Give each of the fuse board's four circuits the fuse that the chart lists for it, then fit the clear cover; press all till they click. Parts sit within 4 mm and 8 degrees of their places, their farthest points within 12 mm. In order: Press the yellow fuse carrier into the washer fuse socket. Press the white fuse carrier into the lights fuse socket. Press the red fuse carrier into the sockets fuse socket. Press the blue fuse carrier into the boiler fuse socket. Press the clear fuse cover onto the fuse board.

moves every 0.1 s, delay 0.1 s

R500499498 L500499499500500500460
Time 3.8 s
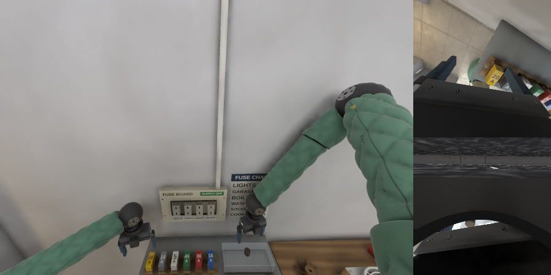C521 R553676364500600500596500527110e618513355 L425676350500600500596500527110e335630262

R501497495e505506500 L500498497501501500460
R503494491e519511494 L501497495503503500460
R507490484e525509489 L503493491505506500460
R510485477 L506488489508508501468
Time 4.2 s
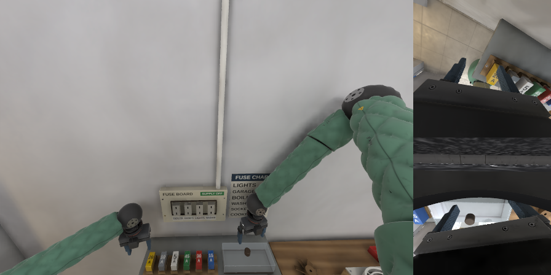C521 R554674361500600500596500527110e626515351 L426675348500600504597499523069e334629260

R515482471 L510477489510510501500
R523481469 L514464492512512501500
R534484474 L517453495512513501500
R544490483e530489468 L519448497512513501500
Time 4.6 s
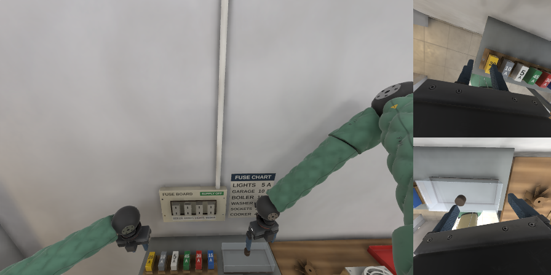C521 R564667350499600500596500527110e640511340 L431662346500598520600499507038e332626260

R551495491e526487469 L518451499510512501500
R553497495e520485471 L515459499508510500500
R552497497e514484474 L511468499506507500500
R549497496e507483478 L507478499505505500500
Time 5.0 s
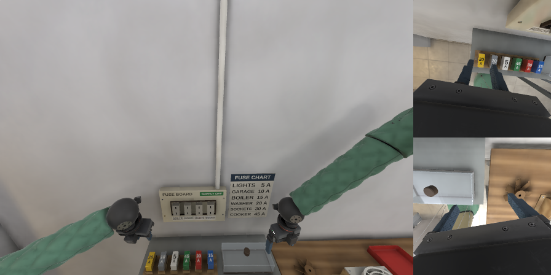C521 R585666348499600500596501527110e651506325 L437644346503595532600500492038e330621265

R542497496e502483485 L503487499503503500500
R537497497e498486491
R527497498e496490496
R518498498e496494500
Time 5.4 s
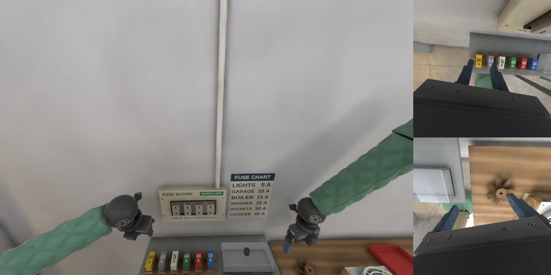C521 R600666348499600500596501527110e652499318 L438641346504594534599500489038e330620266

R511498498
hold
hold
R499499498
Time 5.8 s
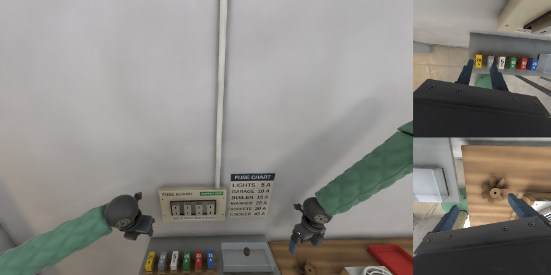C521 R603666347500600500596500527110e652497317 L439641346504594534599500489038e331620266

hold
hold
L499498498
R499497497 L499498497
R498497497 L499498497
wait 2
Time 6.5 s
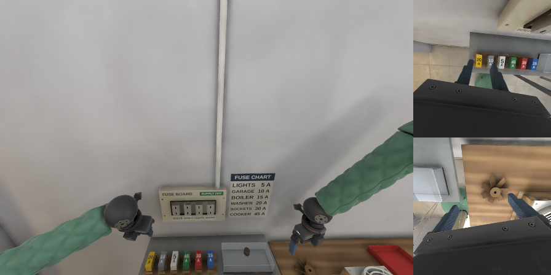C521 R603665347500600500596500527110e652497317 L438641345504594534599500489038e330620266

hold
L499506499499499500500
L499514498498498500500
L499525497497497500500
L498533497496495500500
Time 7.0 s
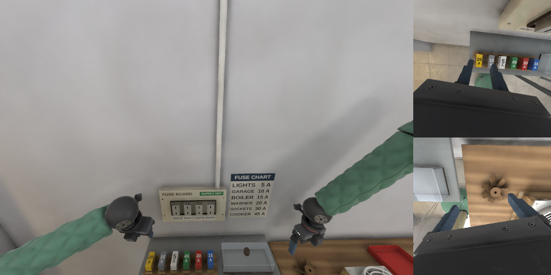C521 R603665347500600500596500527110e652497317 L438645345503595532600500491038e331622265

L498544497494494501500e508517497
L499551497493493501500e509518498
L499553497494494500500
L500553497496495500500
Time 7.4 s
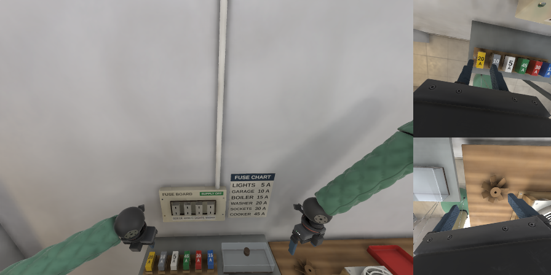C521 R603665347500600500596500527110e652497317 L438665345500597524600500500038e334630262

L499544497498498500500
L499537498
L499526498
L500516498
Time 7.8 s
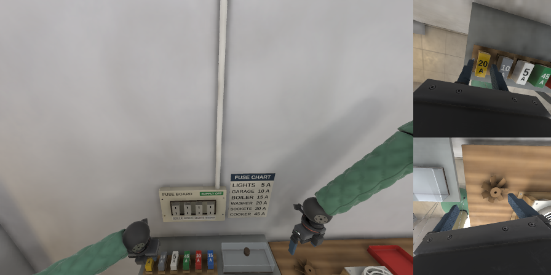C521 R603665347500600500596500527110e652497317 L438683344499598521600500503038e336636259

L499508499
hold
hold
hold
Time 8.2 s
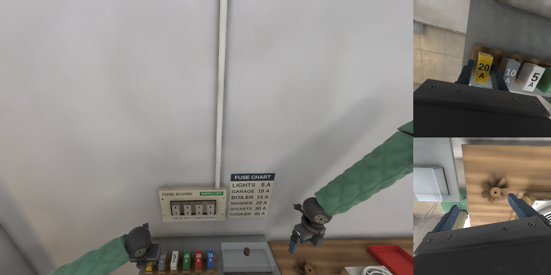C521 R603665347500600500596500527110e652497317 L438686344499598521600500503038e337637258

hold
L500498499500500500462
hold
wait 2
L499498498
